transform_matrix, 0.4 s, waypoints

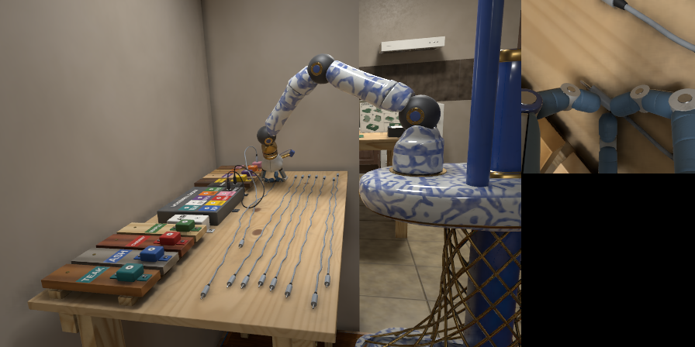R 569 -318 6, 2 -54 -84, -2 84 -54, 12, tips 0 -17 131, 11 5 128, -12 7 130. Base. Camera 244 1155 395, 25 -94 -23, -97 -24 -6
matrix: -1.000 -0.024 0.015 0.569 -0.029 0.842 -0.539 -0.318 0.000 -0.539 -0.842 0.006; gripper: 0.012; thumb: 0.000 -0.017 0.131; index: 0.011 0.005 0.128; middle: -0.012 0.007 0.130
base: 0.000 0.000 0.000

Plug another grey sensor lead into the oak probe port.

matrix: -1.000 -0.026 0.015 0.569 -0.030 0.842 -0.539 -0.319 0.002 -0.539 -0.842 0.004; gripper: 0.025; thumb: 0.000 -0.019 0.132; index: 0.020 0.012 0.135; middle: -0.018 0.011 0.134
